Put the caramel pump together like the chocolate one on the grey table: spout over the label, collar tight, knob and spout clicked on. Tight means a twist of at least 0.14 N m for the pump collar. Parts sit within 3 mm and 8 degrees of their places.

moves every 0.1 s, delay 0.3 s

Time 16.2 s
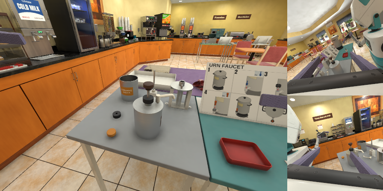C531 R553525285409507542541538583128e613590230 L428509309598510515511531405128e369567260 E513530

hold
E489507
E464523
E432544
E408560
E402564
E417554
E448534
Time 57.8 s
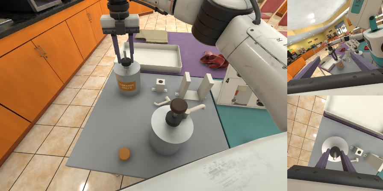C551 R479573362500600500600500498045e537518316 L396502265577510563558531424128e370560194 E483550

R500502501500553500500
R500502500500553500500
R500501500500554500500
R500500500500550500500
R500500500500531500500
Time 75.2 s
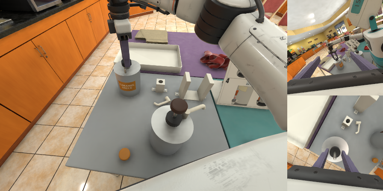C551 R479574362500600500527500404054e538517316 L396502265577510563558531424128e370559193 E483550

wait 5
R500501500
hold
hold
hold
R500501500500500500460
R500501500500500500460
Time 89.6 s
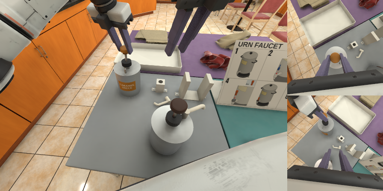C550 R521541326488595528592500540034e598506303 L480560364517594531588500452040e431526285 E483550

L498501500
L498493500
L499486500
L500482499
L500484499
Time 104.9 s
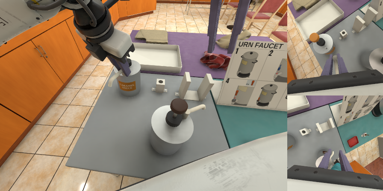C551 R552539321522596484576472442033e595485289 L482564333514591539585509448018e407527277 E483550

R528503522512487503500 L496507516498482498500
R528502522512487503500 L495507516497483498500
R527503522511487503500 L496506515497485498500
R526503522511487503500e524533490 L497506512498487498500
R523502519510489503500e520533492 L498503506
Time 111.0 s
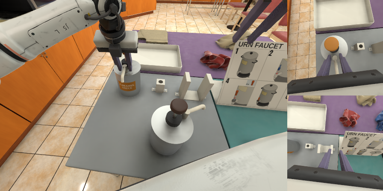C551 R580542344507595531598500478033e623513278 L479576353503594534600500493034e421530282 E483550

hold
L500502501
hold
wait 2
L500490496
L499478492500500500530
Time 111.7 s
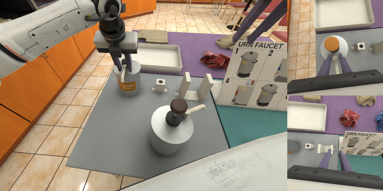C551 R580542344507595531598500478033e623513278 L478576353503594534600500493034e421530282 E483550

L499466488
L499458484
L499454483
L499456484
L499466487
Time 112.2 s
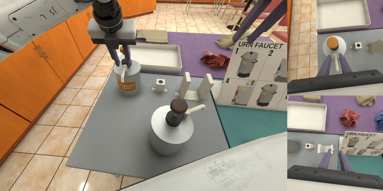C551 R580542344507595531598500478033e624513278 L478565349503594535600500493034e420526282 E483550

L499477491
L500488496
hold
hold
hold
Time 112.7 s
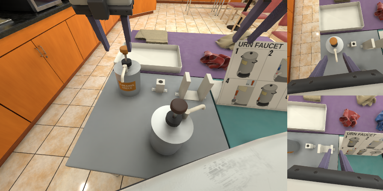C551 R580542344507595531598500478033e623513278 L477546342503594535600500493064e419515279 E483550

hold
hold
L500500500
hold
hold
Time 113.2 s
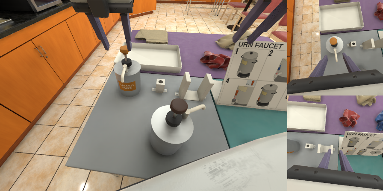C551 R580542344507595531598500478033e623513278 L478546342503594534600500493064e420514279 E483550

hold
hold
hold
hold
hold
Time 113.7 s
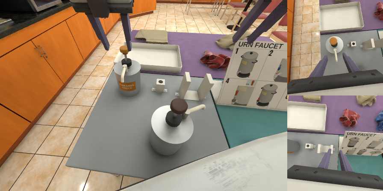C551 R580542344507595531598500478033e623513278 L478546342503594534600500493064e420514279 E483550

done
